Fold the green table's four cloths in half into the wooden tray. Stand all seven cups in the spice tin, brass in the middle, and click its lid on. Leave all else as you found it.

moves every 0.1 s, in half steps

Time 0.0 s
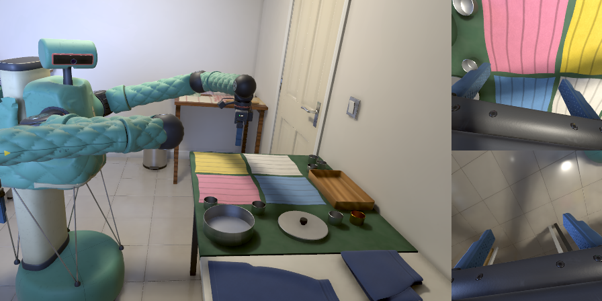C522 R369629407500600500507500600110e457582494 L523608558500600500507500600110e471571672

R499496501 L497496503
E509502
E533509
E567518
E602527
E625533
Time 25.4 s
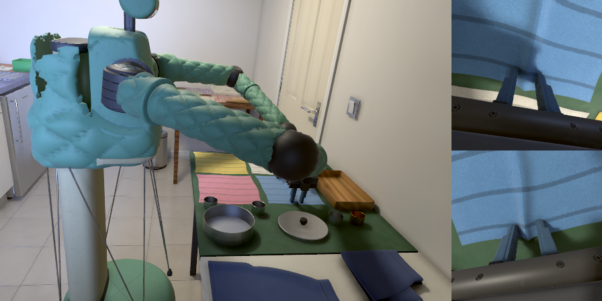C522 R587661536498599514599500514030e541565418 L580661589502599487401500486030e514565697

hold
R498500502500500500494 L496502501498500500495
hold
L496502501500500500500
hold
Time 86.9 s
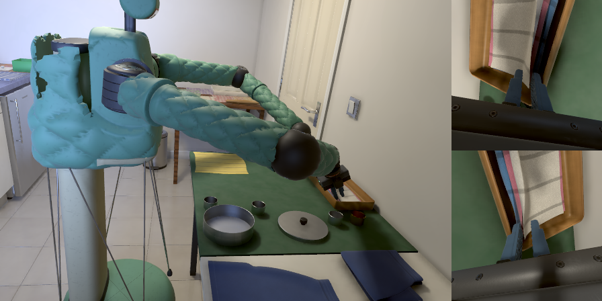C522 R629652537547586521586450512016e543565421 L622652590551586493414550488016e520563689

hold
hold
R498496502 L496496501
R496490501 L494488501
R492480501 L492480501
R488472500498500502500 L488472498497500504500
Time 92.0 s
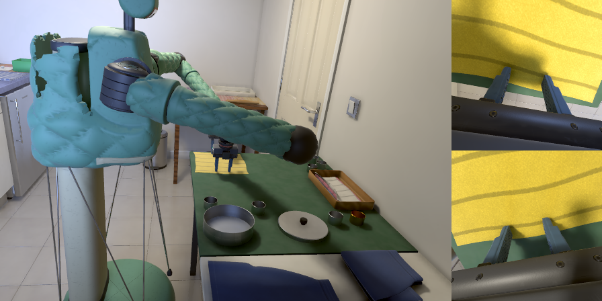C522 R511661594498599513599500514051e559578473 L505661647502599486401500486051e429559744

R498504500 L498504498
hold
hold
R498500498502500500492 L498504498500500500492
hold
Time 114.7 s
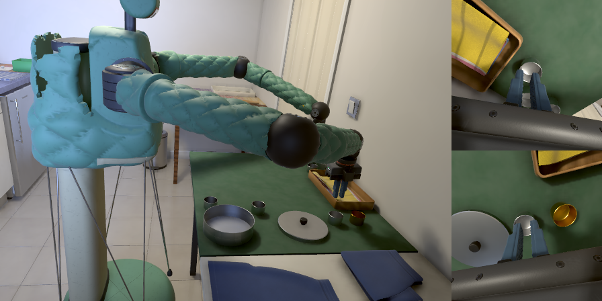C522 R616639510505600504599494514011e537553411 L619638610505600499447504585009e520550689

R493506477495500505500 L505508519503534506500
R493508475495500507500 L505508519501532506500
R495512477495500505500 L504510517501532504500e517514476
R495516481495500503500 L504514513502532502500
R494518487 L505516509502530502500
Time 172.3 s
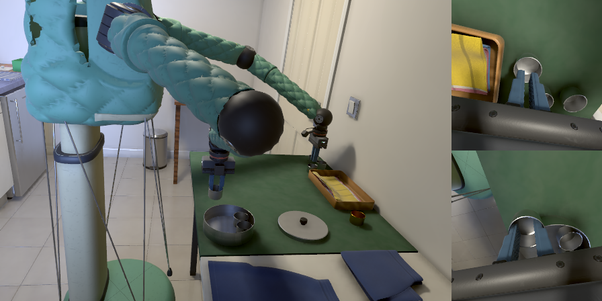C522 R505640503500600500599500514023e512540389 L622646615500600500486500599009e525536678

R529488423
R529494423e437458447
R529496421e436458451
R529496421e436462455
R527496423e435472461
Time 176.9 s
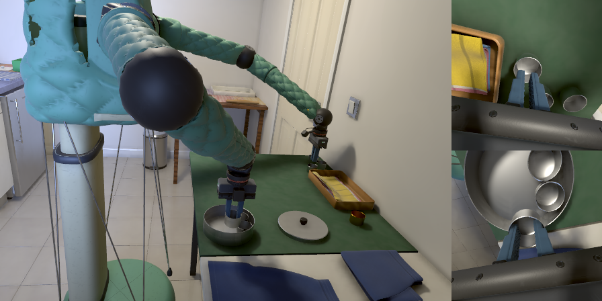C522 R519642466500600500599500514023e476523365 L622646615500600500486500599009e525536678

R498502502
R498506502
R497512504
R497514504
R498518502
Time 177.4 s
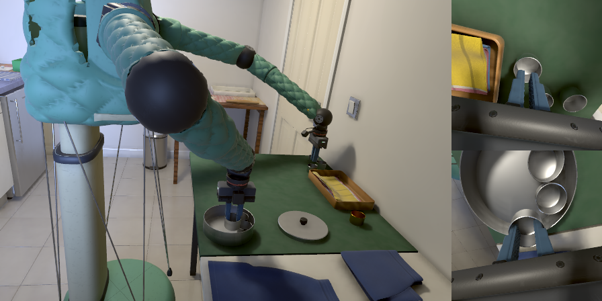C522 R519644466500600500599500514023e478524366 L622646615500600500486500599009e525536678

R496520501
R496524501
R498528502
R498528500
R498524500
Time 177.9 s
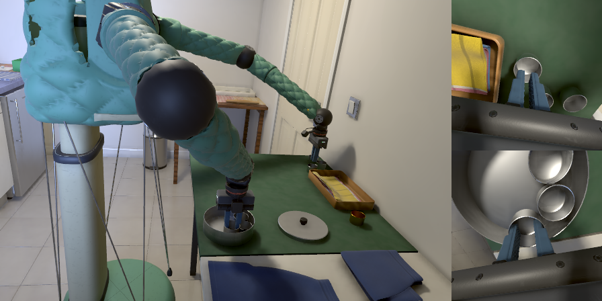C522 R518652466500600500599500514023e481527367 L622646615500600500486500599009e525536678

R498522500
R498518500
R498510502
R498506502
hold
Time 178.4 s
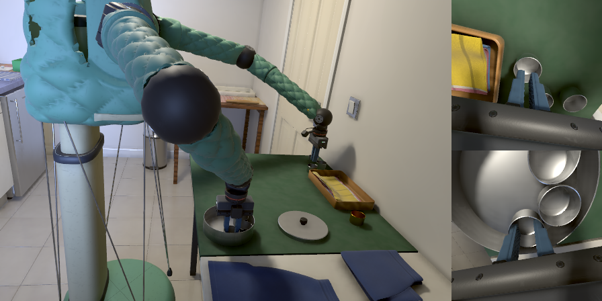C522 R519656466500600500599500514023e483529368 L622646615500600500486500599009e525536678

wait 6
R498498502500500500493
hold
hold
hold
R498496502500500500494
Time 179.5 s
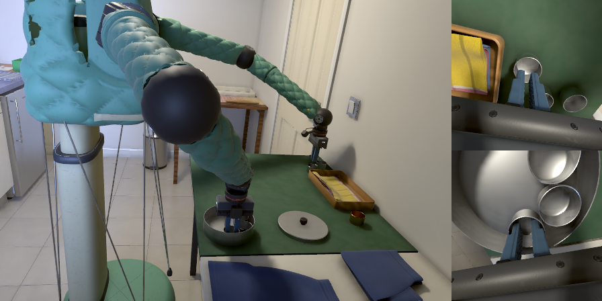C522 R519656466500600500599500514016e483529368 L622646615500600500486500599009e525536678

hold
hold
R496492501e513496506
R498484502
R500468502
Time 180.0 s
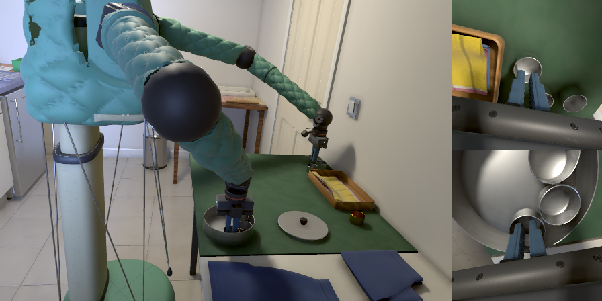C522 R519655466500600500599500514010e483528368 L622646615500600500486500599009e525536678

R498456502
R496450501
R496452499
R498460502
R498474502
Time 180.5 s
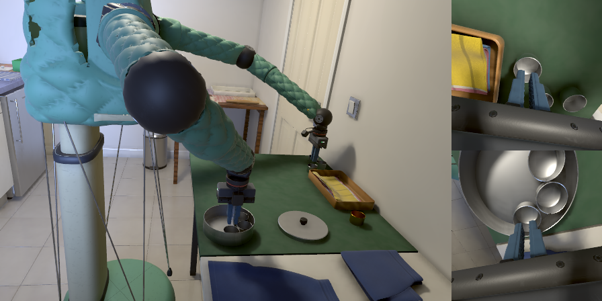C522 R518644466500600500599500514010e477524365 L622646615500600500486500599009e525536678

R498486502
hold
hold
hold
L497504504
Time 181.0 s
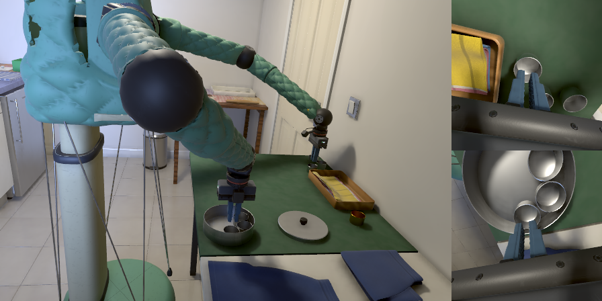C522 R518643466500600500599500514010e477524365 L622646615500600500486500599009e525536678

L499514506498502500500
L499526506
L501532504
L500534502
L500530502
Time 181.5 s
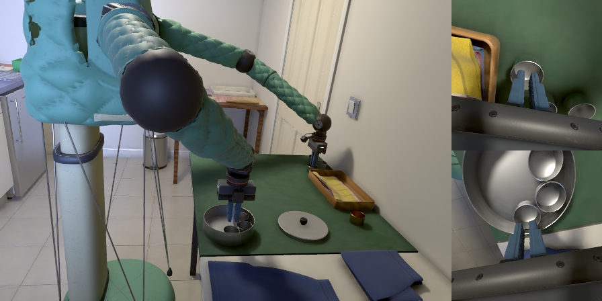C522 R519643466500600500599500514010e477524365 L623654615500600500487500599009e525541676

L498524502
L496516501500500500507
hold
hold
L498498502
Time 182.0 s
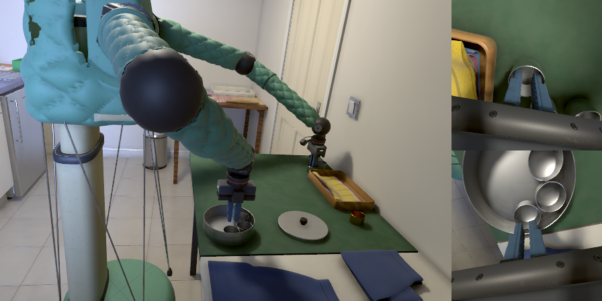C522 R518643466500600500599500514010e477524365 L622657616500600500487500599016e525543675

L498498502500500498506
hold
L498496502500500500510
hold
hold
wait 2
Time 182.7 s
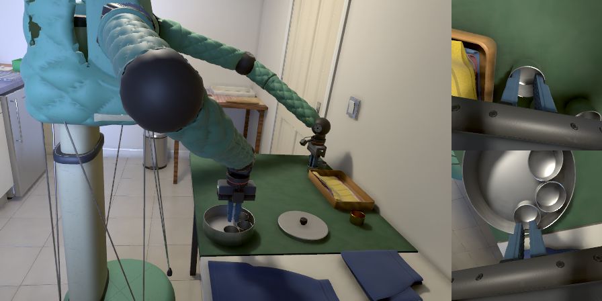C522 R518643466500600500599500514010e477524365 L622657615500600500487500599022e525543675

hold
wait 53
R511494506 L498482502
R527490510 L496466501
R546486517 L492446501
R558484520e557498526 L480438495
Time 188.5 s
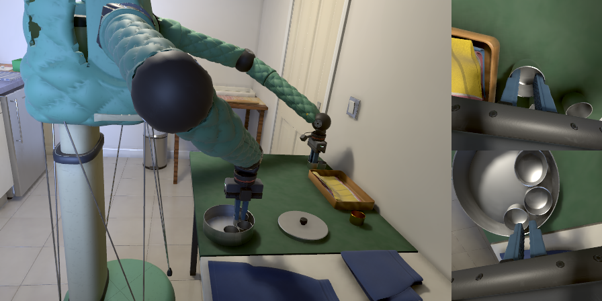C522 R526641468500600500599500514010e480524366 L621650616500600500487500599022e525540677

R577482525e572494534 L460432486
R589482529e574498537 L437440475
R594488533e579506543 L420458463
R590494535e580506548 L416474452
R596496538498500498500e584506552 L413484441
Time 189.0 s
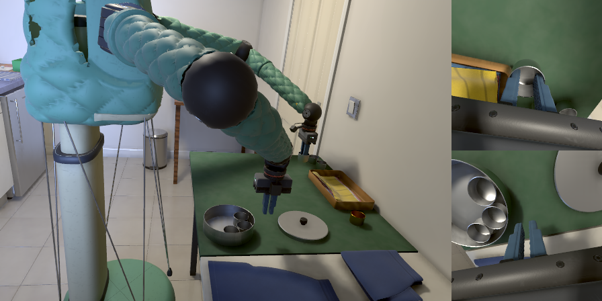C522 R549639475499600500599501514010e497524375 L604639606500600500487500599022e521531686

R592498537e579506554 L420486438
R593498539e579508557 L421490432
R591496539e575508559 L425490431
R593498541e574512563 L427492427
R589498541e570510562 L431492428
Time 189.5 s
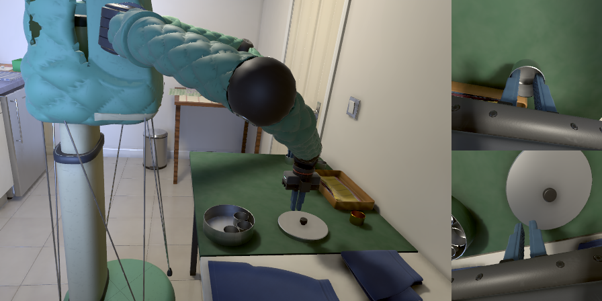C522 R574640485500600500599500514010e514525388 L585637588500600500487500599022e522529686

R589498543e569510566 L432492426
R589496543e567510568 L432492424
R589498541e563514569 L436494422e526508455
R589500539e561514571 L436496422
R593500539 L434494420
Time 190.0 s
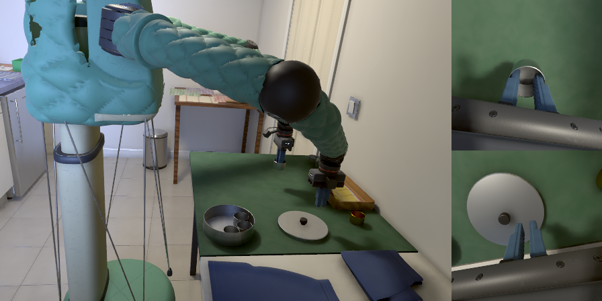C522 R598640496500600500599500514010e529526403 L569636568500600500487500599022e527529677

R594500537 L436496420
R592500535 L438496423
R592500533 L436496420
R593504531 L436496422
R591508529e548528590 L436496420
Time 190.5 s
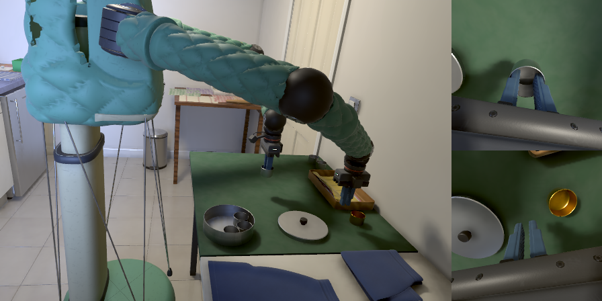C522 R623642504499600500599501514010e541530420 L553636547500600500487500599022e533533664

R582514524e542530587 L436496420
R570518518e533534579 L435498418
R551516513e527534568 L437500418
R533510509 L439500419
R518502504 L439498417
